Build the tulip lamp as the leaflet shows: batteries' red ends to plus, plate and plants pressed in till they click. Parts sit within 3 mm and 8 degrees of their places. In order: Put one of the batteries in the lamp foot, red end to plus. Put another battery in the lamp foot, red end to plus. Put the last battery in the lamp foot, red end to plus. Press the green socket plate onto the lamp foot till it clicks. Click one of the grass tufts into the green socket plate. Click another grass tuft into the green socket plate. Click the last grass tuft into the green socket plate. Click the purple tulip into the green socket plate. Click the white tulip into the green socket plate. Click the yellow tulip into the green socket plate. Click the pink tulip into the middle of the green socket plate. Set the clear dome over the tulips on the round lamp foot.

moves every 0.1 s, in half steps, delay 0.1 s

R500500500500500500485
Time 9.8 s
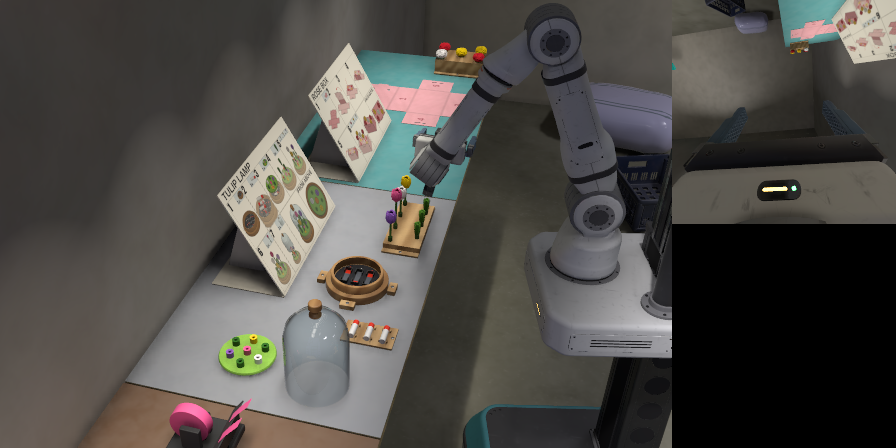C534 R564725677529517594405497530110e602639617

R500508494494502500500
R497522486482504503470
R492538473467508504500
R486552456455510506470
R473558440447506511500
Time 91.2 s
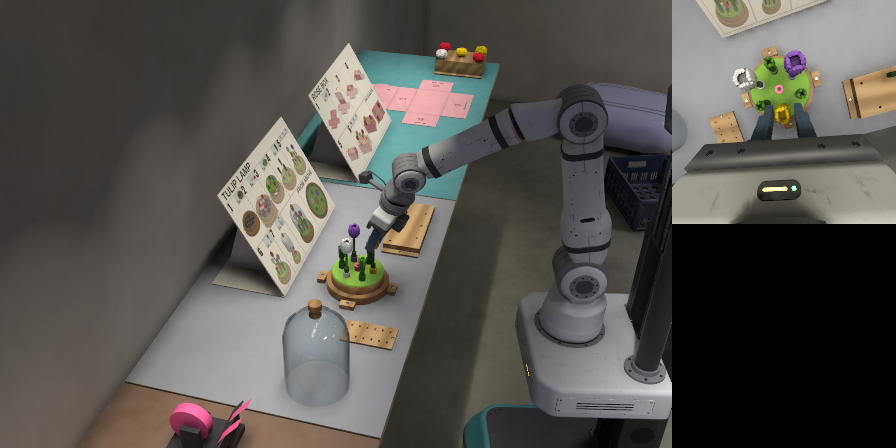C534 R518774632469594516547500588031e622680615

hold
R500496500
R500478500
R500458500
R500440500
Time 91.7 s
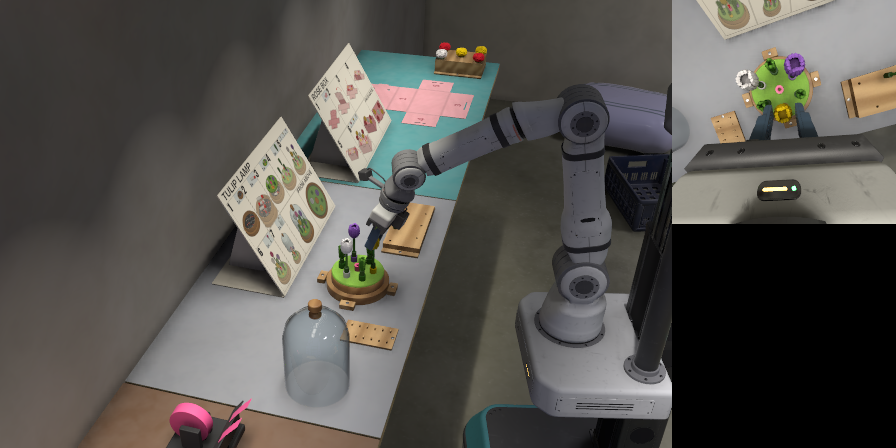C534 R518771632469594516547500588031e622680615

R501432504
R507432525500502500500
R515436552500506500503
R522456575499510498500
R527476588499512498500
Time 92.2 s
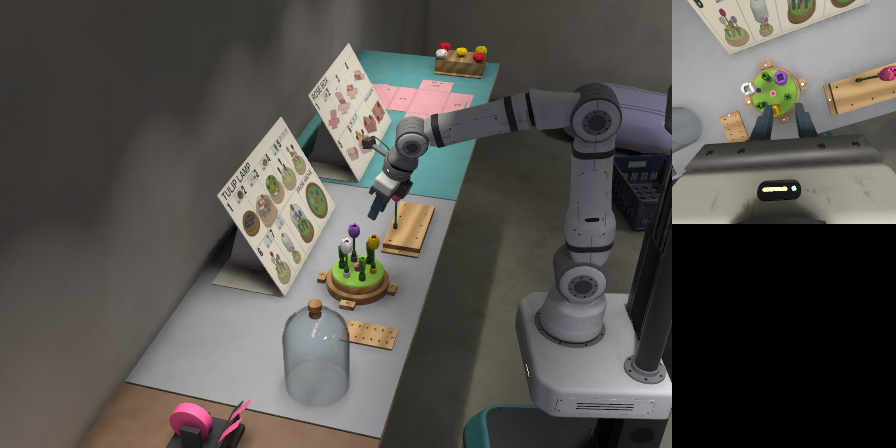C534 R520753639470594517550501587031e628679615

R528494596502512499500
R528502598502512499500
R528512596502514499500
R528518596500514500500
R529524594500512500500
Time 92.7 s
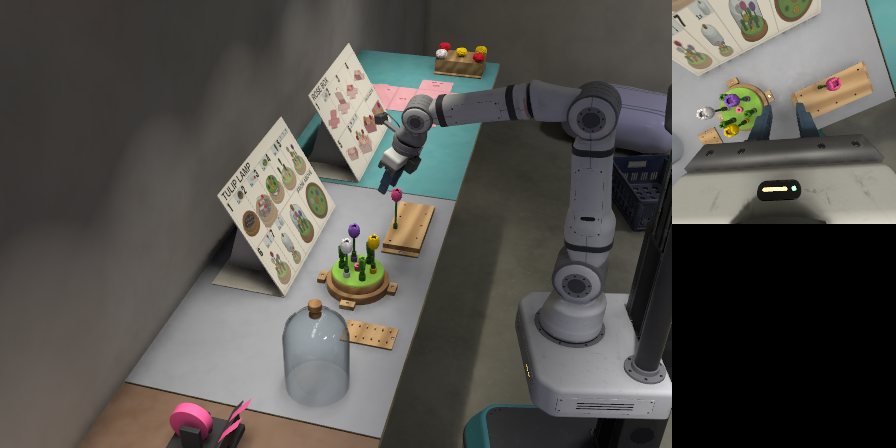C534 R528754665473594520560500580034e629679617

R526530593502512499500
R525538583502510499500
R520540571502510499500
R514538548
R507532525502504499500
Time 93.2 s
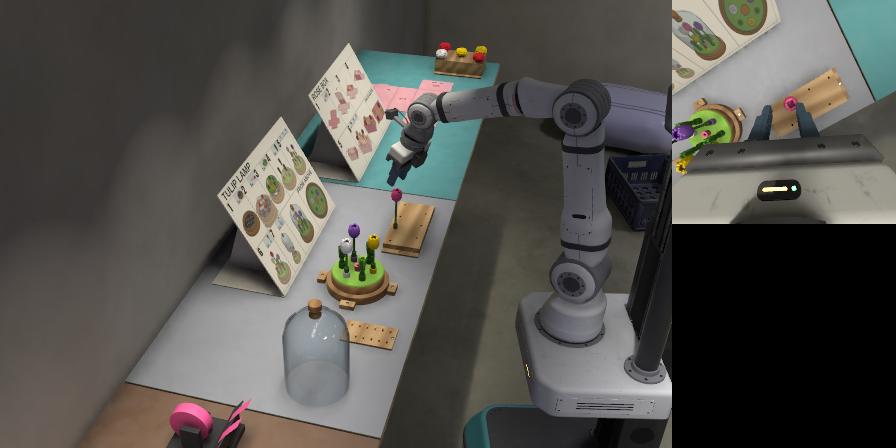C534 R534763687475594522567500574034e624680622

R503518507
R501506502
R500500500
hold
R500500500
R500514500
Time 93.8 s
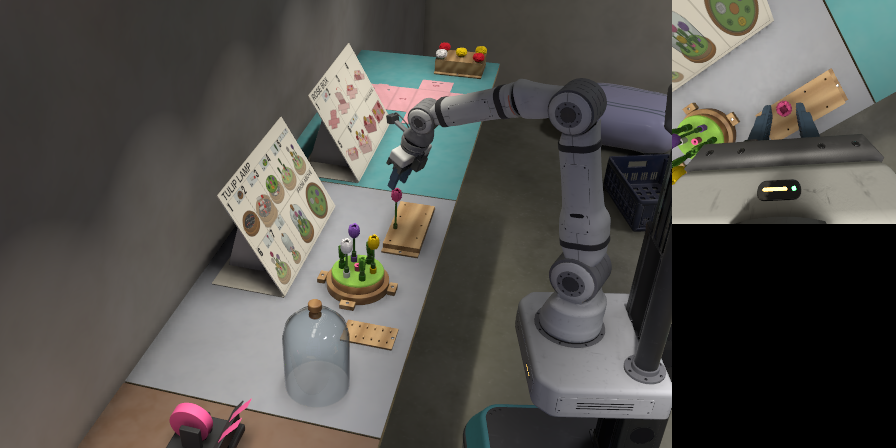C534 R535766689475594523568500574034e622680624

R500528500
R500534500
R500532500
R500528500
R500524500
